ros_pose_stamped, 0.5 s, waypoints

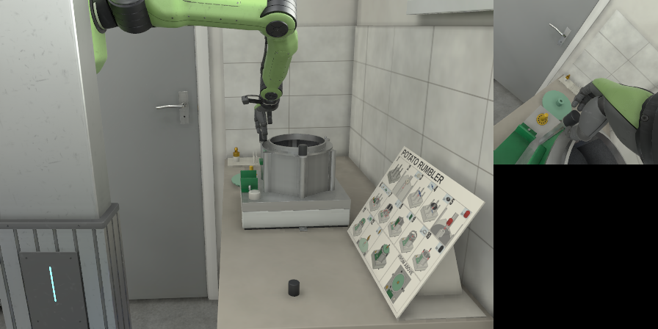R 428 -473 1015, 19 -4 -98, 97 19 17, 42, tips 15 19 124, 24 75 125, 6 76 125, -10 41 66. Base. Camera -1036 -476 1360, 95 4 -30, 3 -100 -2
pose: {position: {x: 0.4284, y: -0.4731, z: 1.0145}, orientation: {x: 0.636, y: 0.766, z: 0.044, w: 0.084}}
gripper: {position: 0.0418}
thumb: {thumb_x: 0.0154, thumb_y: 0.0187, thumb_z: 0.1240}
index: {index_x: 0.0237, index_y: 0.0754, index_z: 0.1252}
middle: {middle_x: 0.0063, middle_y: 0.0756, middle_z: 0.1253}
ring: {ring_x: -0.0100, ring_y: 0.0406, ring_z: 0.0661}
base: {forward: 0.0000, left: 0.0000, turn_left: 0.000}

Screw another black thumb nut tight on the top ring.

pose: {position: {x: 0.4284, y: -0.4731, z: 1.0141}, orientation: {x: 0.622, y: 0.776, z: 0.054, w: 0.084}}
gripper: {position: 0.0266}
thumb: {thumb_x: 0.0155, thumb_y: 0.0247, thumb_z: 0.1240}
index: {index_x: 0.0237, index_y: 0.0661, index_z: 0.1252}
middle: {middle_x: 0.0063, middle_y: 0.0655, middle_z: 0.1253}
ring: {ring_x: -0.0100, ring_y: 0.0407, ring_z: 0.0663}
